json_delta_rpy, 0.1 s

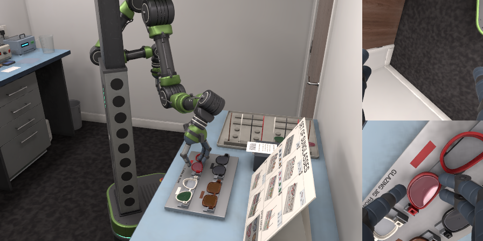R 83 -700 947, 0 0 -100, 97 25 0, 41, tips 0 -29 145, 12 28 147, -12 28 146. L 234 192 919, 51 -16 -84, -82 20 -53, 126, tips 0 75 145, 12 -74 147, -12 -74 147. Base. Camera -292 -1709 1652, 27 85 -44, 95 -31 -2

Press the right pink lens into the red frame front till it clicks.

{"right": {"position": {"x": 7.5, "y": -0.5, "z": 1.2}, "rotation": {"roll": 0.4, "pitch": -0.9, "yaw": 0.0}}}
